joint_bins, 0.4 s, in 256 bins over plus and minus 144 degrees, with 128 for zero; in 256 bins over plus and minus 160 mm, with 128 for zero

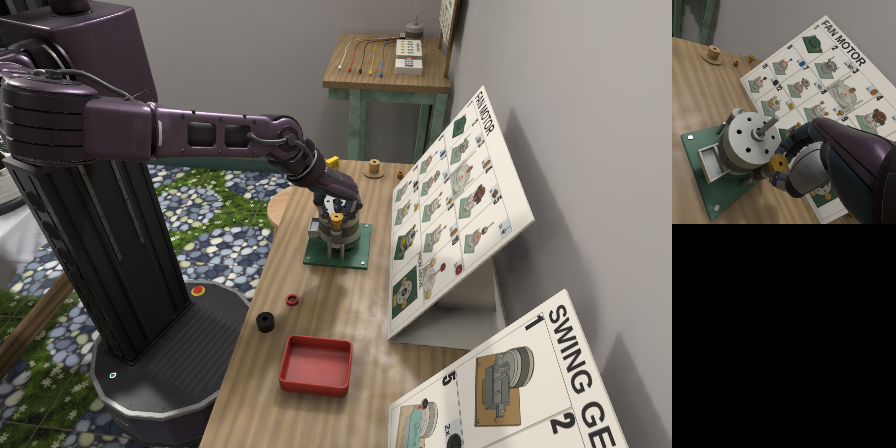R joints 102 25 -114 91 83 -37 29, 557 14 111, 0 -1 -100, 71 71 -1, 16, tips 12 26 104, 20 55 105, 5 54 104, -8 34 51, -17 33 46. Torso joints 632. Base. Camera 825 -517 578, -35 69 -63, 89 45 0

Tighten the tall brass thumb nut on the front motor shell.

128 121 130 131 113 104 175 7 127 117 133 129 134 130 128 134 130 128 128 126 128 128 126 127 128 128 128
